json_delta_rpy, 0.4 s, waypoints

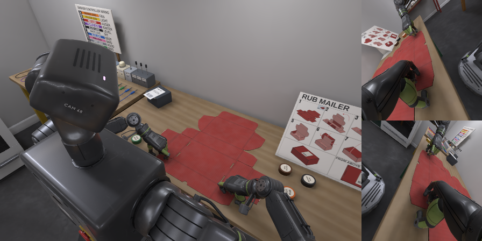R 367 -188 -2, 3 9 -100, 18 98 9, 27, tips 16 18 106, 16 76 108, 6 43 74, -10 40 66, -21 39 59. L 370 177 -1, 2 -10 -99, -16 98 -11, 28, tips 16 -17 107, 16 -76 107, 6 -43 74, -10 -40 66, -21 -39 59. Base. Camera -102 -349 797, 60 49 -64, 59 -80 -6

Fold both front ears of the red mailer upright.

{"right": {"position": {"x": 0.0, "y": 12.4, "z": -0.9}, "rotation": {"roll": 0.4, "pitch": 0.2, "yaw": 0.1}, "grip": 0.29, "thumb": {"thumb_x": 0.2, "thumb_y": -1.1, "thumb_z": 0.4}, "index": {"index_x": -0.3, "index_y": -0.2, "index_z": 0.2}, "middle": {"middle_x": 0.3, "middle_y": -0.4, "middle_z": 0.0}, "ring": {"ring_x": -0.1, "ring_y": 0.2, "ring_z": -0.8}, "little": {"little_x": 0.2, "little_y": 0.0, "little_z": 0.1}}, "left": {"position": {"x": 0.5, "y": -13.1, "z": -0.7}, "rotation": {"roll": -0.1, "pitch": 0.1, "yaw": 0.0}, "thumb": {"thumb_x": 0.7, "thumb_y": -0.3, "thumb_z": 0.2}, "index": {"index_x": -0.2, "index_y": -0.1, "index_z": -0.2}, "middle": {"middle_x": 0.0, "middle_y": 0.0, "middle_z": 0.1}, "ring": {"ring_x": -0.1, "ring_y": -0.1, "ring_z": -0.3}, "little": {"little_x": 0.1, "little_y": -0.1, "little_z": 0.4}}, "base": {"forward": 0.0, "left": 0.1, "turn_left": 0.0}}
